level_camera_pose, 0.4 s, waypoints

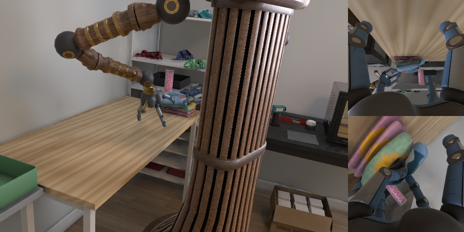R 150 527 2002, -85 47 23, -45 -88 12, 1, tips 0 -10 177, 116 0 177, 0 11 176, -115 0 177. L -50 528 1661, 22 77 60, -86 44 -25, 195, tips 0 110 179, 110 0 179, 0 -110 179, -110 0 179. Base. Camera 1427, 3 32 95, 100 -9 0
R537632751415547523455412512001t500500500i500500500m500500500r500500500 L487632665522577560414544475195t500500500i500500500m500500500r500500500 B500500500

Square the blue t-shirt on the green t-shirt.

R540631750414547522455412512000t500519487m500472480 L488632665t500501500
